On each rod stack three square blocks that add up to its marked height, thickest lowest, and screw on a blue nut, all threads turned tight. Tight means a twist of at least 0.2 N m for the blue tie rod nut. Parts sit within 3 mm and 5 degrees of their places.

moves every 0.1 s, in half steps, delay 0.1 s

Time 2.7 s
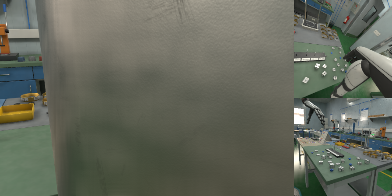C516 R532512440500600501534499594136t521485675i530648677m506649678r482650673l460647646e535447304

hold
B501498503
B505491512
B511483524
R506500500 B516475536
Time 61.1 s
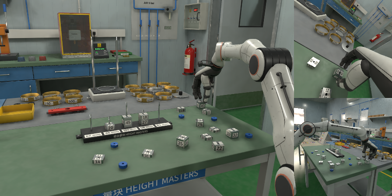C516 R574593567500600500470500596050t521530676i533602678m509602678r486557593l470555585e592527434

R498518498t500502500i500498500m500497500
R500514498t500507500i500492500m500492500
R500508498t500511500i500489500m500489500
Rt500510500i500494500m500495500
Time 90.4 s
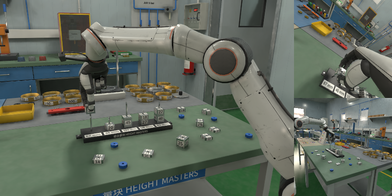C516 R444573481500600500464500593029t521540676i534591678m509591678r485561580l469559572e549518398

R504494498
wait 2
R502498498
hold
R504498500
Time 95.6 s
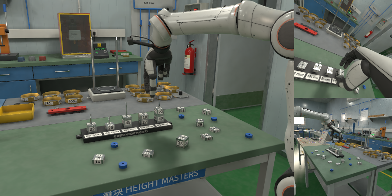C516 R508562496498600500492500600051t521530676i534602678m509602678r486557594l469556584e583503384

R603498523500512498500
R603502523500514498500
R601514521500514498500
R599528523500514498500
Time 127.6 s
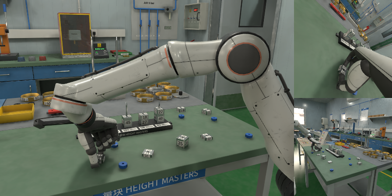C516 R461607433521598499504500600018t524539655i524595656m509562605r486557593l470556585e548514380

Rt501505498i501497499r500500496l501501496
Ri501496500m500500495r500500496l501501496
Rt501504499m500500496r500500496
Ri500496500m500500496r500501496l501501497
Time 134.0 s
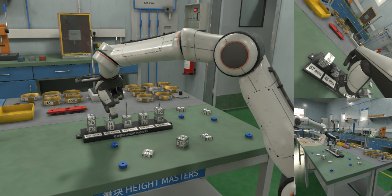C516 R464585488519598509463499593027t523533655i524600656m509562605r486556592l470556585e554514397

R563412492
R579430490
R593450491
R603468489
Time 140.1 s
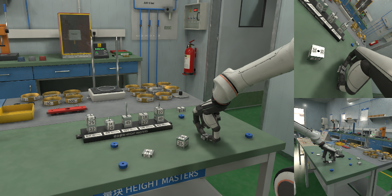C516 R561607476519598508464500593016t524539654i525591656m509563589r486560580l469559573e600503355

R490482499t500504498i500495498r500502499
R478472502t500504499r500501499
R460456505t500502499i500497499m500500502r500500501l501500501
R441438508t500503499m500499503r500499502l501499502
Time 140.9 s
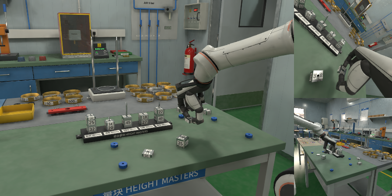C516 R541586479520598508464500593017t525539655i525590656m509563591r486560581l469559574e601502361

R423432509i501494498
R419436510t500507498l500500499
R415448510
R409458512
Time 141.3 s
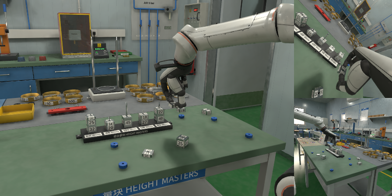C516 R523572481520598508464500593017t524539654i525590656m509564590r486561580l468559572e595501370

R405478511
R401490511
R399498511
R401500511
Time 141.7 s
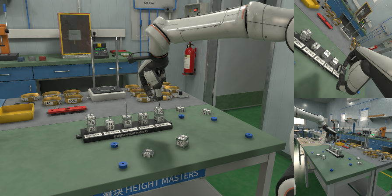C516 R501569484520598507464501593017t524539654i525590656m509564590r486561580l468559572e582502381

R403500511
R403500511
R403504511
R405514509
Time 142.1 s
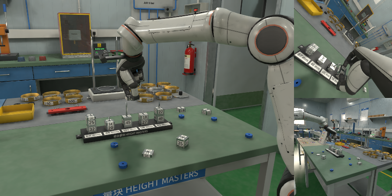C516 R479569486520598507464501593017t524539654i525590656m509564590r486561580l468559572e566508392

R419530508
R433548507
R458560505
R476560502
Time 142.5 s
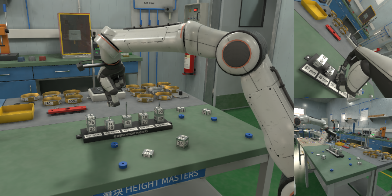C516 R464580488520598507464501593017t524539654i525590656m509564590r486561580l468559572e554515398

R492546501
R502528500
R504510500
hold
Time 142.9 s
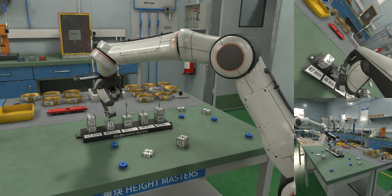C516 R462587488520598507464500593017t524539654i525590656m509564590r486561580l468559572e553516398

hold
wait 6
R504496498
hold
hold
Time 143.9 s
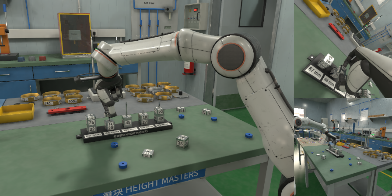C516 R463587489519598507464500593017t524539654i525590656m509564590r486561580l468559572e553515398

R502496498
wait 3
R502498500502500502500
R502500500502500504500
R504500500502502504500
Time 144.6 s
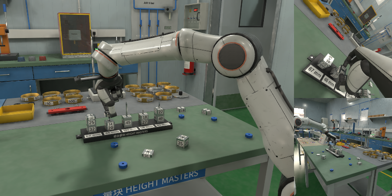C516 R462587489518598508464499593017t524539654i525590656m509564590r486561580l468559572e554515397

Rt502506499i501493497m500500499
hold
hold
hold
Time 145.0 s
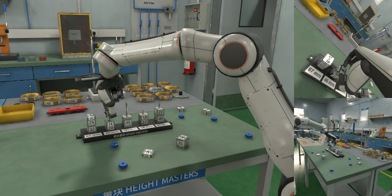C516 R463587489517598509464498593017t525539655i525590656m509564589r486561580l468559572e554515397

hold
R502496498500498500500t500512496i501490496m500500502r500500501l501500501
R502498498500496500500t501519493i503484492
R502498500498494500500t501520492i503482491m500500501
Rt501520492r499500499
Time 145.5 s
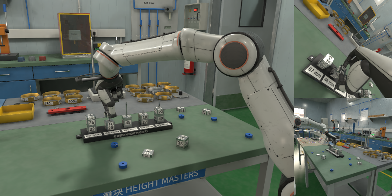C516 R463587489517598509463498593016t525540655i525590656m509564590r486561580l469559573e554515397

R502502500500498500500m500500499l501500499
R502506498500498500500
R502508498r500501499
R502508498
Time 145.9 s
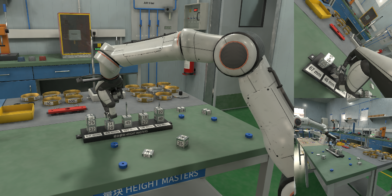C516 R463589489518598508461499592016t525540655i525590656m509564589r485561580l469559572e554515398

R502508498
R502508498
R502510500
R502512500t501515495i503486494
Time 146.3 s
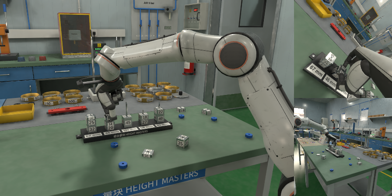C516 R463591489518598508461499592016t525540655i525590656m509564589r486561580l469559572e554515398

R502510500t500505498i501495498l500501500
R502506500t500499500i500501500l500500501
Rt500499500l500499500
Rt500498500i500502500l501499500
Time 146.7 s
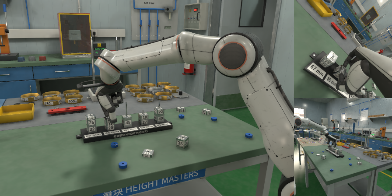C516 R462593489517598508461499592018t525538655i525591656m509564589r486561580l468560572e554515398

R502500498t500498500i500502500
Rt499494501i499507500m500499502r500499502l501499502
Rt499494500i499508500m500499508r500500505l501497504
Rt499497499m500497510r500499506l501498507
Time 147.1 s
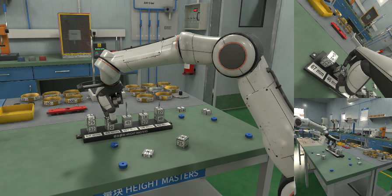C516 R462594489517598508461499592027t524533656i524598656m509563592r486560582l469557574e554515398

Rt499500499m500499510r500495506l501499505
R504494498m500500507r500496506
R504486496m500501505r500499506l500500502
R509472493500504500500r500501505l500500502
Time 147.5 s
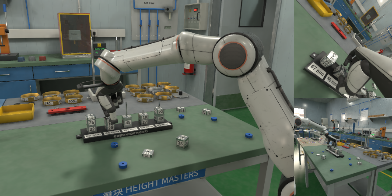C516 R463593489517598508461499592027t524532655i524600656m509562604r486557590l469556580e554515398

R519452481500510502500r500500503l500500502
R532434466500514504500m500500501r500500502l501500502
R548430447500522506500l501500502
R561440434499528508500l501500502
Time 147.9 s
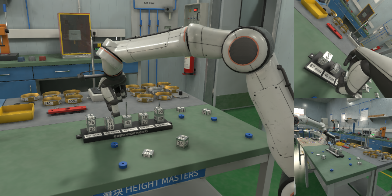C516 R467583483515599507468498595027t524533655i524601656m509562605r486557593l469556582e558512394

R568460425497532508500
R572480421497534508500l500499502
R574496419498536506500
R574506421498536506500
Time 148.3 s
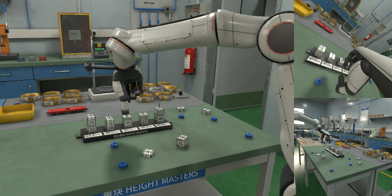C516 R481576467508600504492497600027t524533655i524601656m509562605r486557594l469556584e572505383

R572524421496534506500
R567544427496532506500l501500500
R561566436498528504500
R550578447498524502500
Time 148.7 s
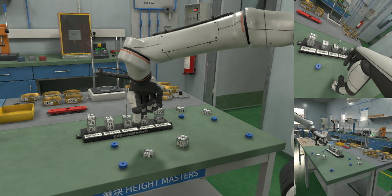C516 R497585449501600502520498598027t524533655i524600656m509562605r486557594l470555585e587501374

R537582463496516502500
R526578476496510500500
R513558489498506500500
R504532496
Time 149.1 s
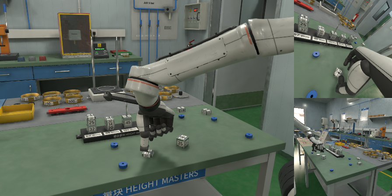C516 R502601443500600501528499596027t524533655i524600656m509562605r486557594l470555585e587501374

R502514498
hold
hold
hold
hold
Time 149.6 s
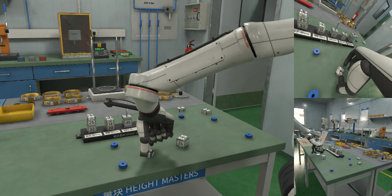C516 R502603443500600500529500596027t523533655i524600656m509562605r486557594l470555585e587501374

hold
hold
R502500502
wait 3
R502504500
R502508500
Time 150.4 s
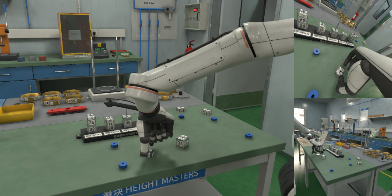C516 R502603443500600500529500596027t523533655i524600656m509562605r486557594l470555585e586501374

R502516500
R502520500
R502518500500498500500
R500512500
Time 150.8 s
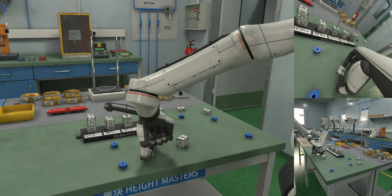C516 R502607443500600500528500596027t523533655i524600656m509562605r486557594l470555585e585502375

hold
R502502500
hold
Rt501508500i500495501
Rt501512500i501490501
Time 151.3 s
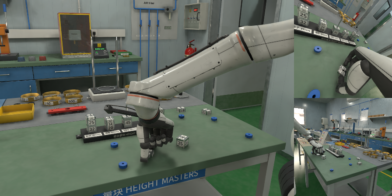C516 R502608443500600501528499596025t524534655i524599656m509562605r486557594l470555585e585502375

Rt500505500i500496501
Rt500501499i500500499m500500499r500500499l500500499
Rt500502498i500499499m500499495r500500496l501500496
Rt500504498i500497499
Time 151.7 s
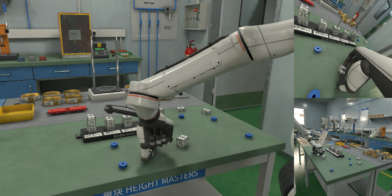C516 R502608443500600501528499596017t524540654i524595655m509562604r486557592l470555583e585502375

Rm500500495r500500496l501501496
Rt501504499i501495499m500500495r500500496l501501496
Rr500500496
Rm500500496r500501496l500501497
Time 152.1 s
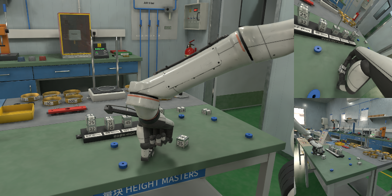C516 R502608443500600501528500596015t524541654i525593655m509561597r486557587l470556578e585502375

Rt500505499m500500496r500501496l500501497
Rm500500496r500501496l500501497
Rm500500496r499501496l500501497
Rm500501497
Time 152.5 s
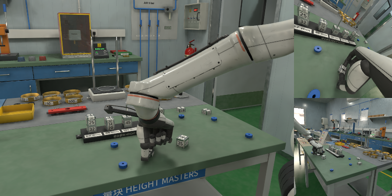C516 R502608443500600500528500596015t524542654i525594655m509561592r486558582l470558574e585502375

Ri500495499m500502498r499502498l500501498
R502498500
R502490500
R502484504m500501499r500502499l500501500
